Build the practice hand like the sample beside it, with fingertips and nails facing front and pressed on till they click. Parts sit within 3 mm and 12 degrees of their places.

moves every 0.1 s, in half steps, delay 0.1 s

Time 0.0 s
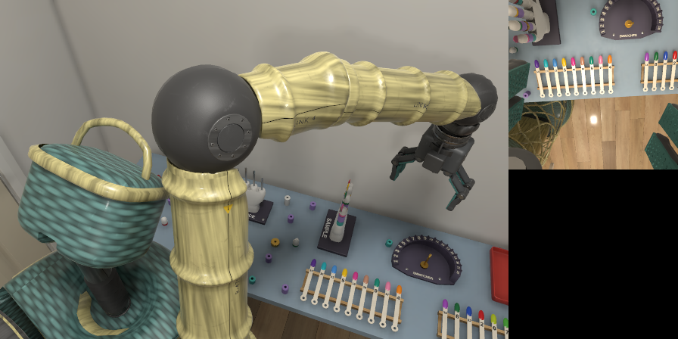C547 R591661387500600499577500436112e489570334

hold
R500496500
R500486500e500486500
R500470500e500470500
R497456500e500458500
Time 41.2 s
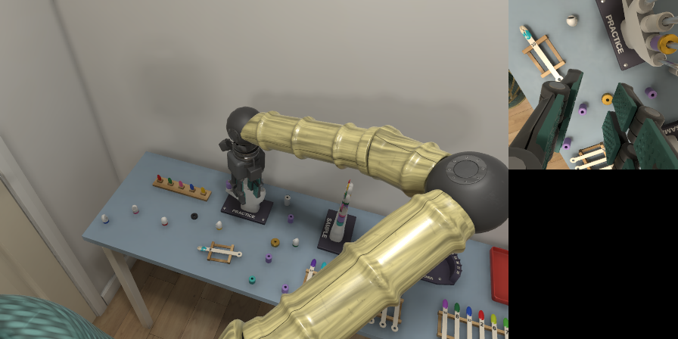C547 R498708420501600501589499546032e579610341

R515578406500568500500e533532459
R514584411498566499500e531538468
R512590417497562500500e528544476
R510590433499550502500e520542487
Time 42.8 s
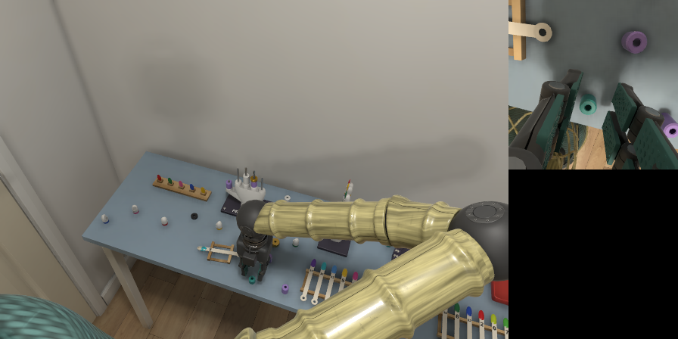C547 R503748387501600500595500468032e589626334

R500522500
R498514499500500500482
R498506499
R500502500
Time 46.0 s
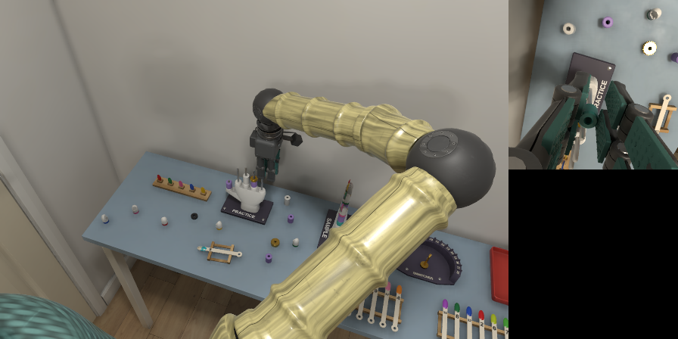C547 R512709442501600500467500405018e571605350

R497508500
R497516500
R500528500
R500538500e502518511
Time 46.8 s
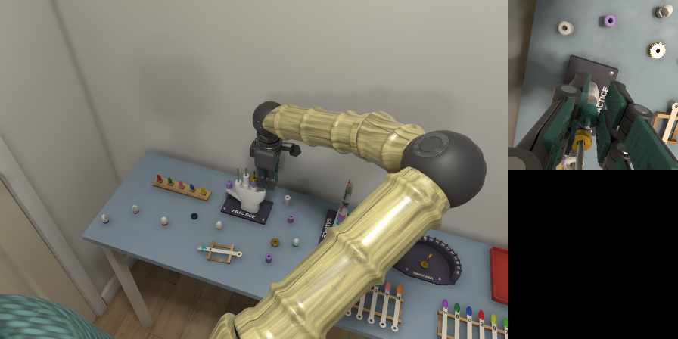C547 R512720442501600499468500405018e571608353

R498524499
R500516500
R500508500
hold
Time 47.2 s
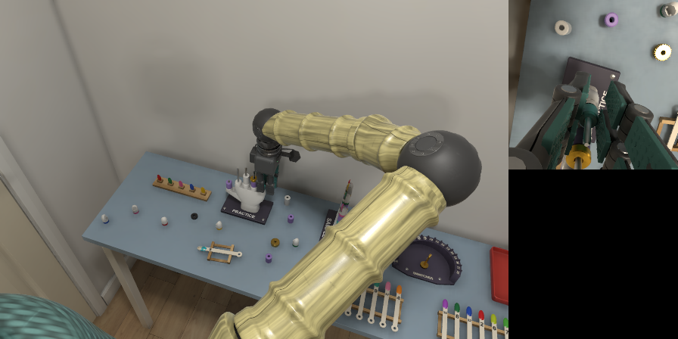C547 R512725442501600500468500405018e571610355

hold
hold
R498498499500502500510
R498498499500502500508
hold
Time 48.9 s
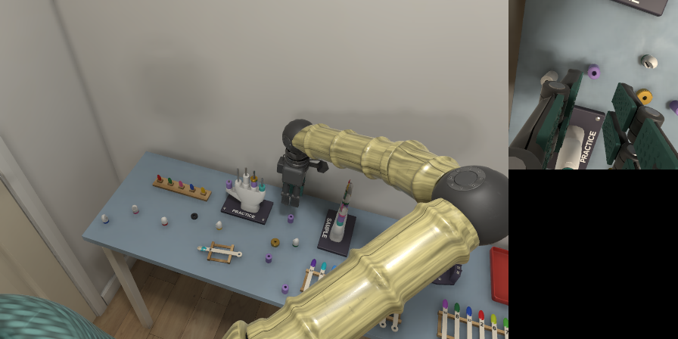C547 R531730435500600499467500406032e582617342

R509556494
R504532498
R500512500
hold
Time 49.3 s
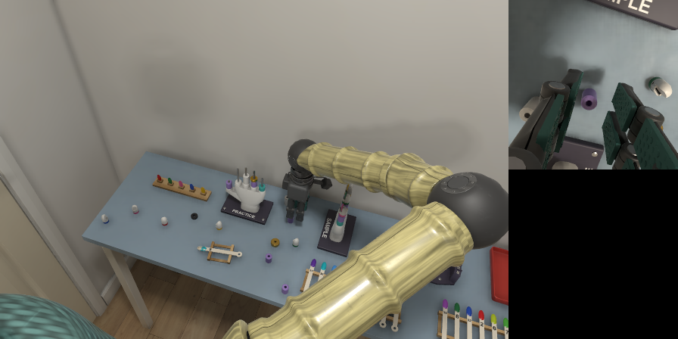C547 R535743434500600500467500406032e583622344

hold
hold
R498512499
R498526499
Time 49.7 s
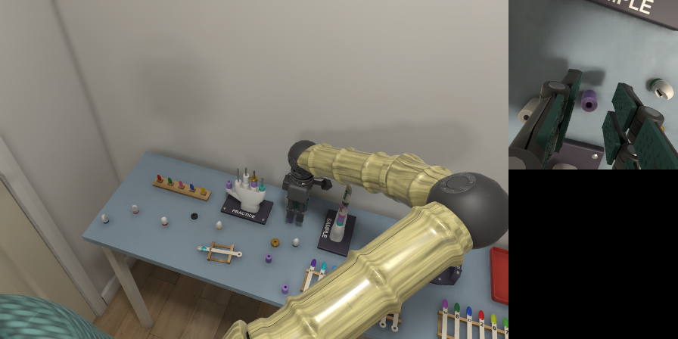C547 R535743434500600500467500406032e583622344

R499534502
R499530502e499516512
R498522499
R500514497500500500482
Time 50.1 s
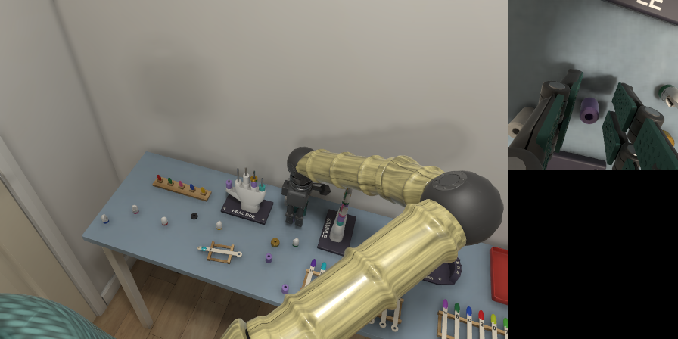C547 R534750434500600499467500406032e582624347

R500506500
hold
R497500500
hold
R498500499500500500494
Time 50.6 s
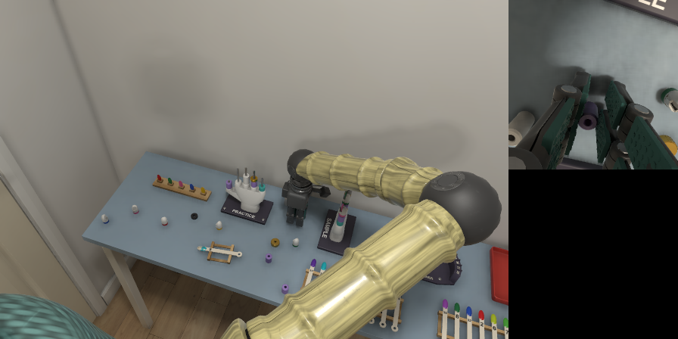C547 R535752434500600499467500406018e582625348

hold
R500500500
hold
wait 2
R497472500
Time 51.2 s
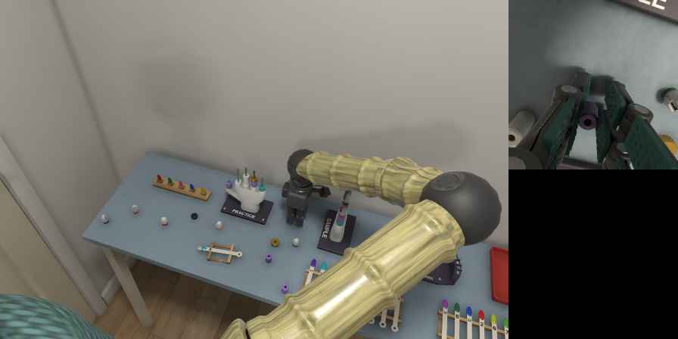C547 R535752434500600499467500406017e582625348

R497440500e505476476
R490406503e505466469
R479388504e501460471
R466378512e490450483
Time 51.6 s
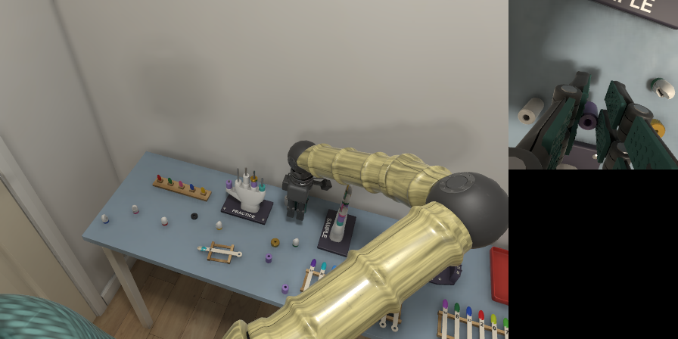C547 R534741434500600500467500406017e583621343

R455382517e481448496
R442390521e471448509
R432402524e466452519
R432432524e464462528
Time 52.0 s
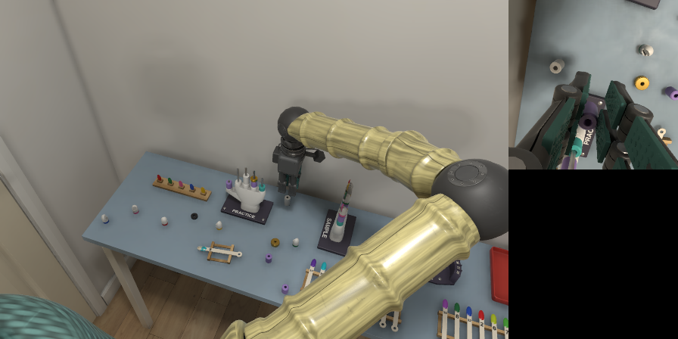C547 R525715437500600500467500406017e579610342

R440458523e466474532
R458492516
R477512508
R490514503
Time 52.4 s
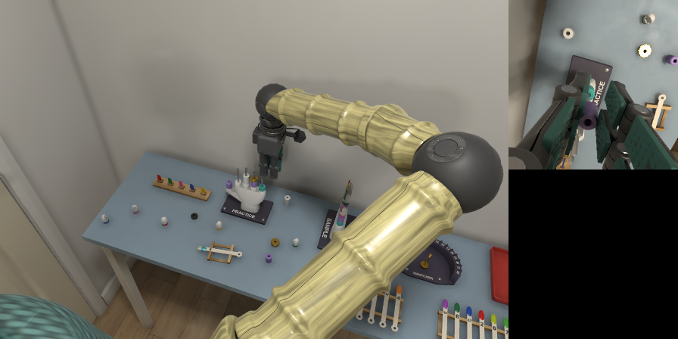C547 R513706442501600499467500406017e572604348

R497506500
hold
hold
R500506500
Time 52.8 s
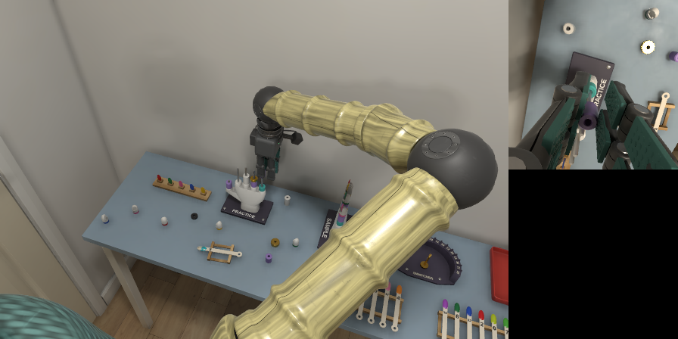C547 R512708442500600499467500406017e571604349

R500516500
R500528500
R500536500
R498534499e503516510
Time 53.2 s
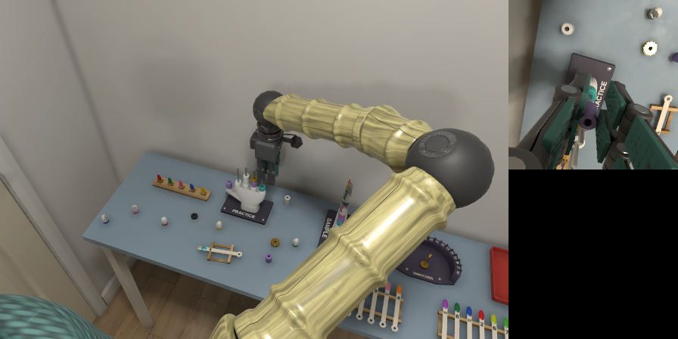C547 R512712442500600499467499406017e571605350

R498526499
R498520499
R499514502
R497508500
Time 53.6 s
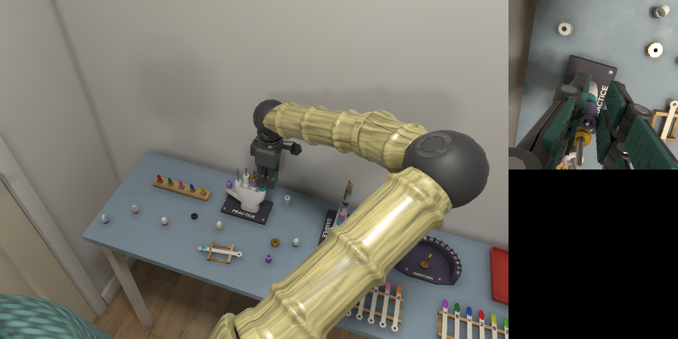C547 R512718442500600499467500406017e571608352

R498502499
hold
hold
R500498500501498498510
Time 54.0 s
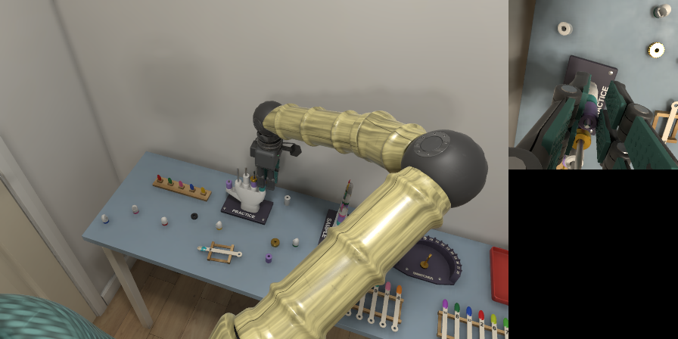C547 R512719442500600500467500406017e571608352

R500498500501498498508
R498500499500500500500
R497500500
R497496500
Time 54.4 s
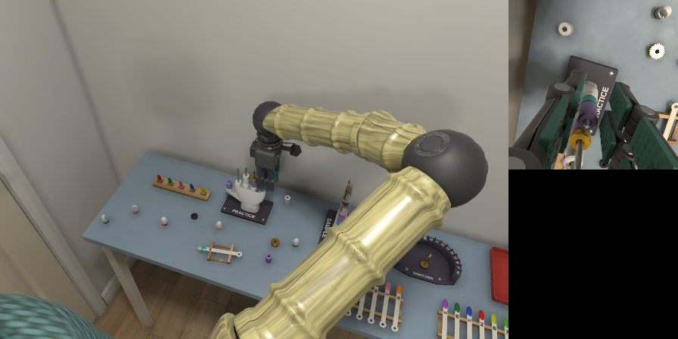C547 R512719442501600500467500405026e571608352

R498474499
R501456498500498500500e506490482
R514458495501484498500e514498478
R527478490500466497506e520506477
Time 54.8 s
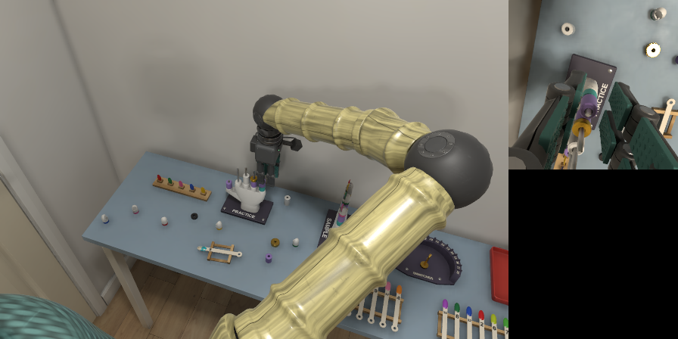C547 R512712442501600500469500405026e571606351

R546502482499446494500e529516471
R557520477498430493500e535528466
R559536484500420493500e533536472
R553544499502414491500e526536485
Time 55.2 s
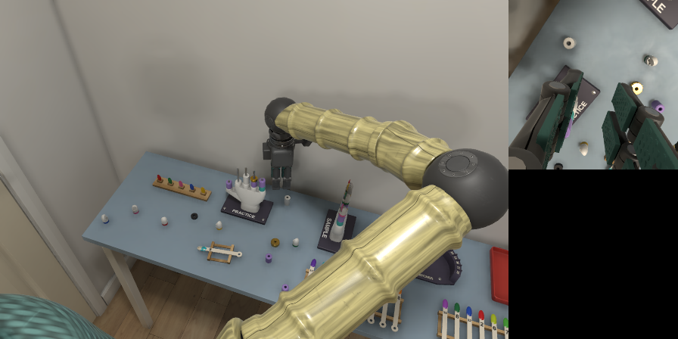C547 R522714438504600500512500401032e577610344

R540552520502412491500e514534505
R525558536503414492500e503534520
R511558548505420494500e493534532
R501556556506428495500e487532540
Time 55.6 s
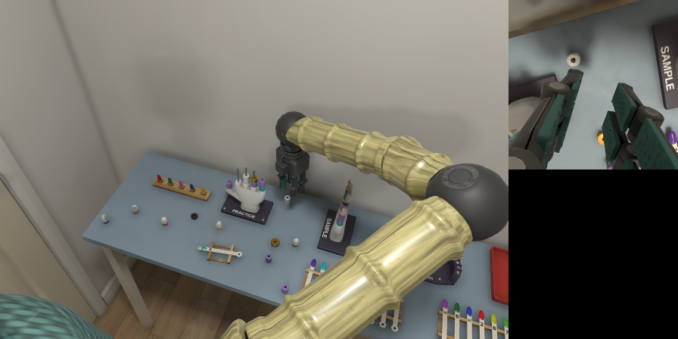C547 R530726444507600506569499428032e581617344

R495554556505440496500e485530541
R493554550505450496500
R495546534504466498500
R498532516504482501500
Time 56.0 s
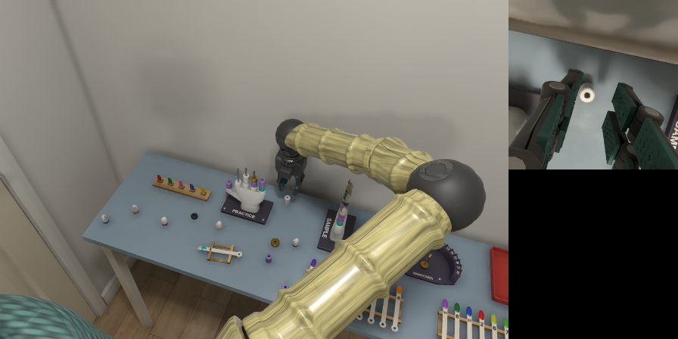C547 R530738454506599511592498462032e578624353

R498516503503492500500
R497504500
hold
hold
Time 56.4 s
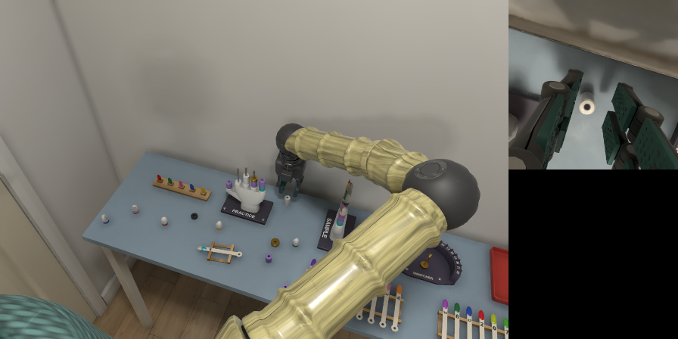C547 R530741456506599513594499467032e577626355

R498512499
R498524499502500501500
R498532499e501520508
R500532500
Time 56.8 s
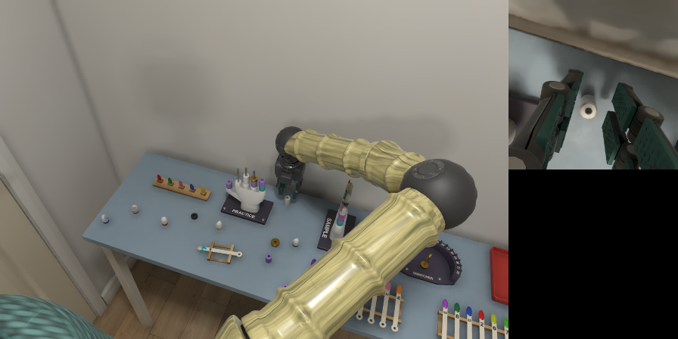C547 R530744456505599513594499467032e577627356

R500524500
R497514500500500500482
hold
R498502499
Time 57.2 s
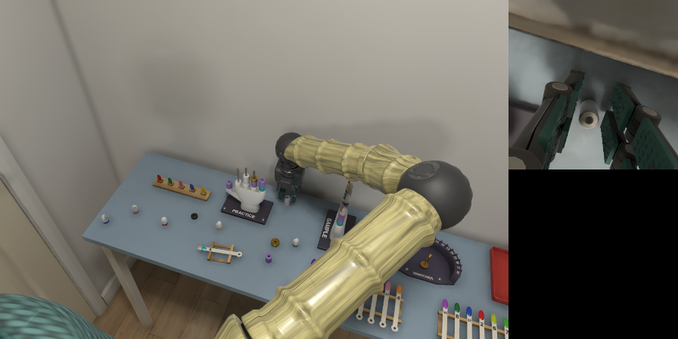C547 R530749456505599513594499467020e576630358

hold
hold
R500470500500500500494
R497434500500498500500e508478479
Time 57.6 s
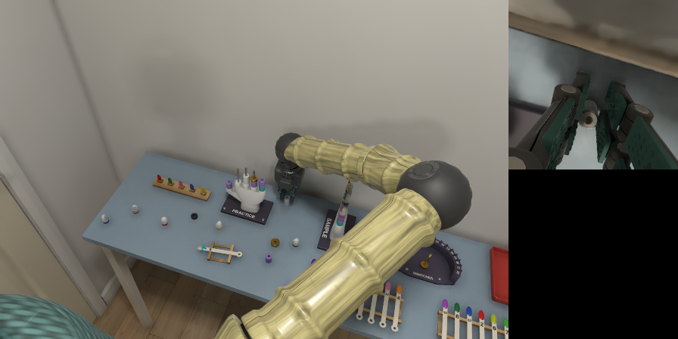C547 R530749455505599513594499467018e576630358

R487396498500488500500e510464470
R476378495500478500500e507456468
R464370495498464499500e504458471
R451374496498450499500e501462476
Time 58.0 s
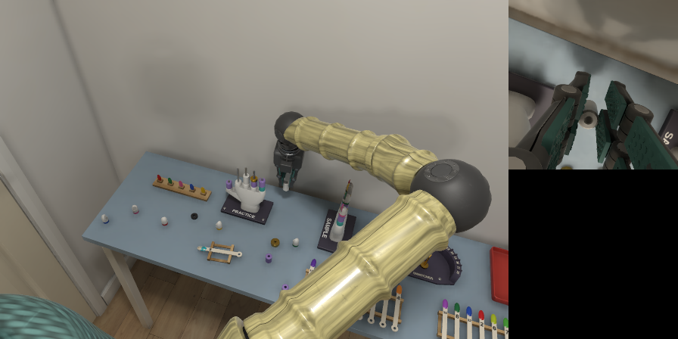C547 R527726455504599514598500478018e578622352

R436382495498436499500e495464486
R428396494498426499500e491472496
R419414492500416500500e488482506
R414432491499412502500e485488514
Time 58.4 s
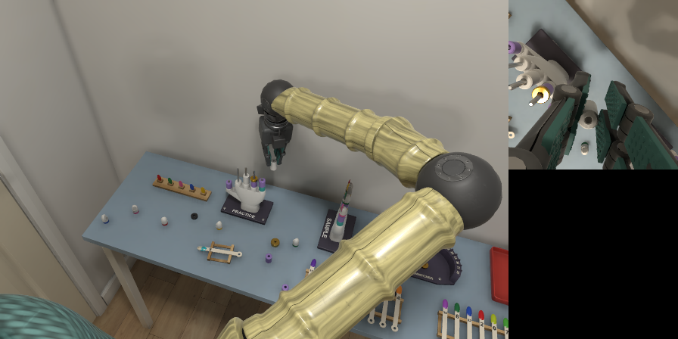C547 R513703454498599514596499527018e578615348

R412452492499408502500e481494526
R410470490500406500500e478502533
R419500492500416500500e477510538
R433524493500430500500e479518539
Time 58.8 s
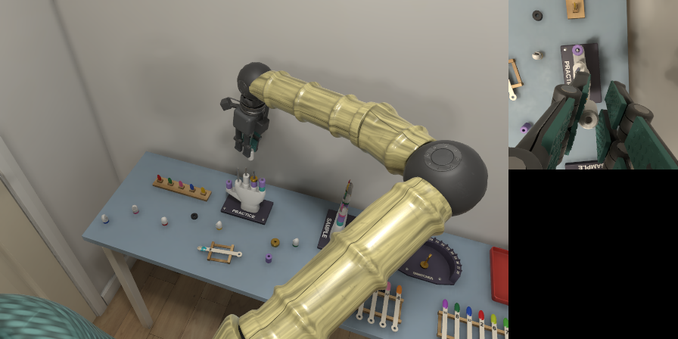C547 R494694452490599508558499582018e574613353

R460538497500456500500e486518529
R481538498500478500500e495518516
R494524498
hold
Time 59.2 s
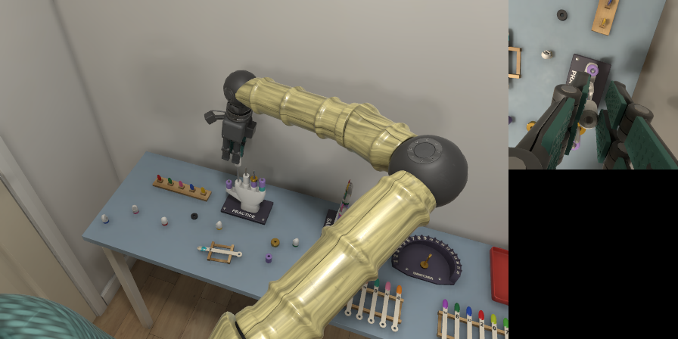C547 R487701451488599504532500595018e570617359

hold
hold
R500506500
R500516500
R500532500
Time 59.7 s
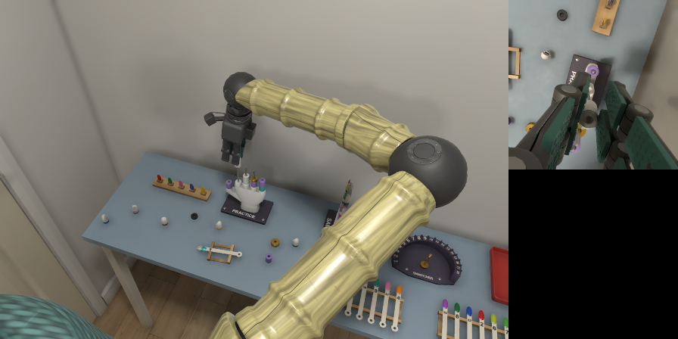C547 R487702451488599505533499595018e570617360

R500542500
R498546499
R498542499e500520510
R500536500e501520508
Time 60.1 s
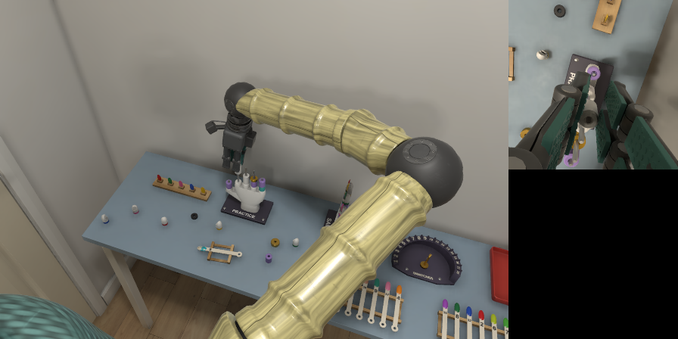C547 R487710451488599505533500595018e570620361

R500532500
R498526499
R498518499
R498510499
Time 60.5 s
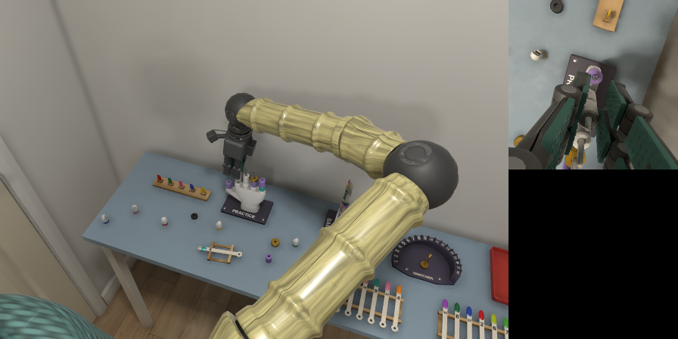C547 R487717451488599505533500595018e570623363

hold
hold
hold
R499498502500500500510
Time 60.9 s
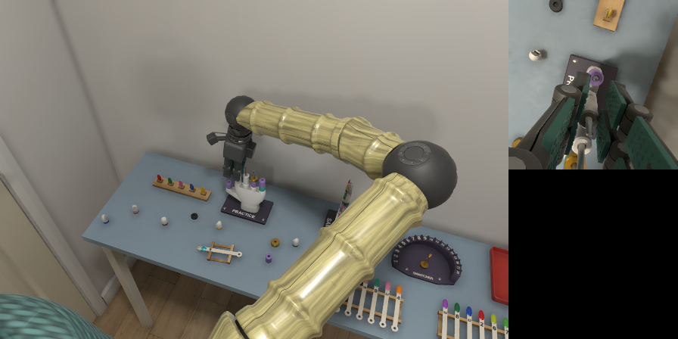C547 R487719451488599505533499595018e570623363

R499498502500500500508
hold
R498500499
R498484499
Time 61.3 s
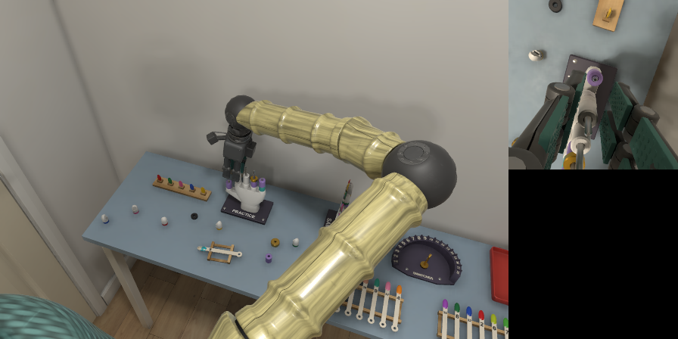C547 R487718451488599505533500595026e570623363

R498454499
R485428496500490500500e499478492
R460420490498474499500e489476502
R430438483500456497500e469476522
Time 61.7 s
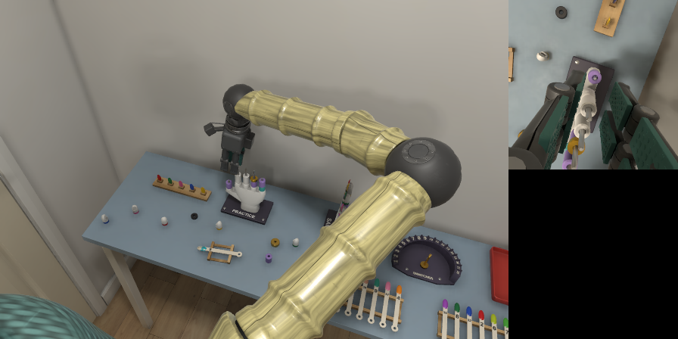C547 R485708451488599504528499596026e570620362

R401462479499438494500e451480543
R383488476499426494506e439490559
R379506475499424494500e431498566
R379518475501424496500e425504567
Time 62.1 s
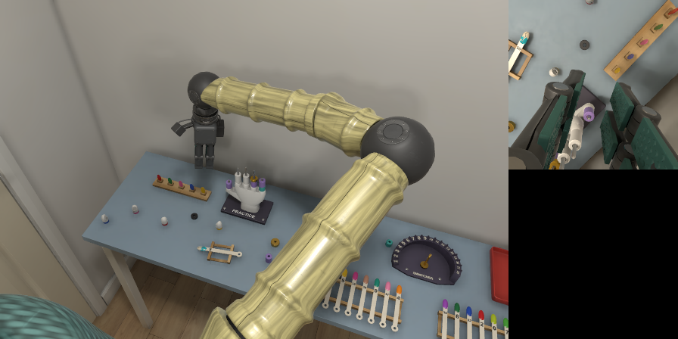C547 R464701446491600498481500598032e560616370

R380526473502424497500e425508564
R383532473502424497500e421512563
R385538474502426497500e419518562
R385544477504426498500e415524561
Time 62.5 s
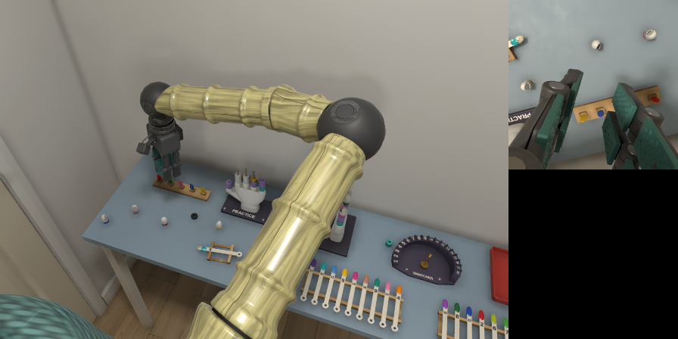C547 R439707441496600495431501573032e544617384

R387548478504426498500e413528557
R390552478504428498500e411532553
R388556476503428500500e407536551
R391562476504430501500e408540546
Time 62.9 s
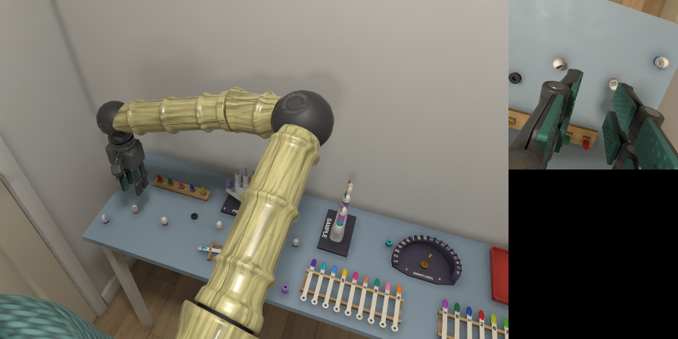C547 R415718436501600497403501526032e524623396

R395568477504432501500e409546542
R407572481504440501500e417548535
R422574484503450502500e430550528
R444566488503464502500e448542519
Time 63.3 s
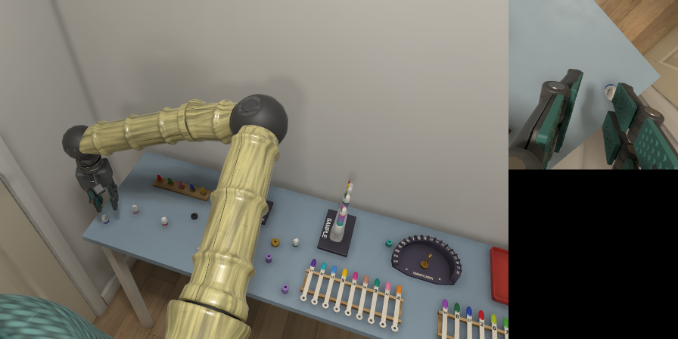C547 R393733431502600499402502478032e504632406

R472552494503480502500e472532511
R491532498502492501500e491522506
R498514499e499510502
hold
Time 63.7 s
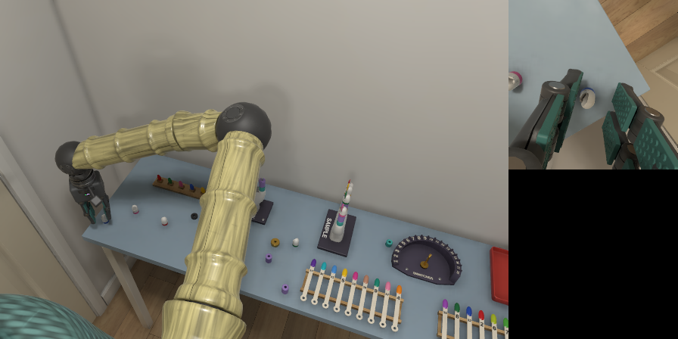C547 R387742430501600500406501465032e496640409

hold
hold
R499504502500516500500
R499510502500532500500
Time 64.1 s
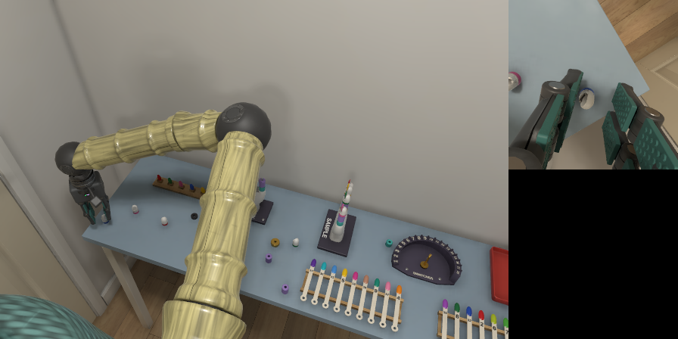C547 R387742430501600500406501466032e496640409

R497518500500544500500e493506502
R496524499502548501500e495516504
R497534500500532500500
R500538500500512500500
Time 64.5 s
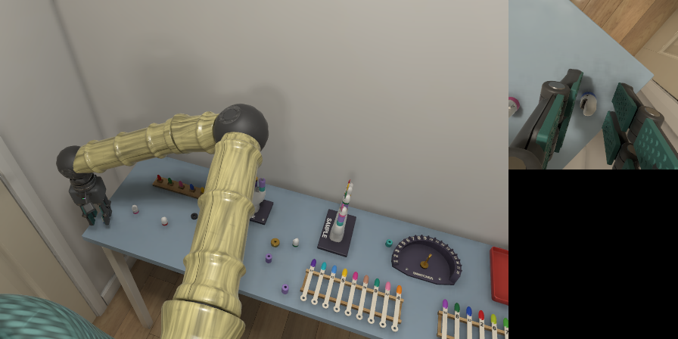C547 R386747430501600501400501497032e495641409

R500532500
R500520500500500500477
R500510500
R500506500
